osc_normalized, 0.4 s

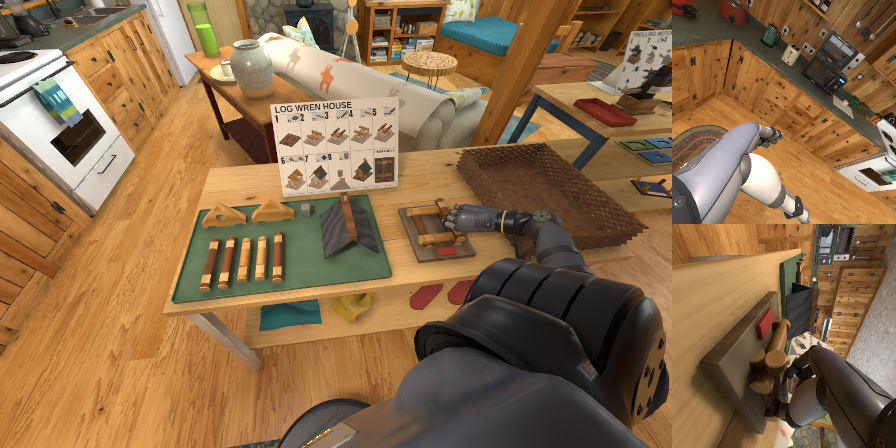R 345 -648 49, 72 -32 -61, 47 88 9, 15, tips 14 26 124, 15 66 125, 7 45 62, -11 43 56, -22 41 51. L 485 384 507, 89 -7 -45, 6 -96 28, 96, tips 15 12 123, 21 -106 124, 4 -106 125, -13 -107 122, -28 -104 102. Base. Head -36 48. Camera 133 -76 621, 53 -37 -76, -58 -81 -1

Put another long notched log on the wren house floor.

[0.013, 0.035, 0.143, 0.000, 0.000, 0.000, 0.61, 0.000, -0.006, 0.001, 0.000, 0.010, 0.001, 0.000, -0.006, 0.038, 0.001, -0.008, 0.028, 0.003, -0.010, 0.029, 0.000, 0.000, 0.000, 0.000, 0.000, 0.000, -1.00, 0.000, 0.000, 0.000, 0.000, 0.000, 0.000, 0.000, 0.000, 0.000, 0.000, 0.000, 0.000, 0.000, 0.000, 0.000, 0.000, 0.000, 0.000, 0.000, 0.000]
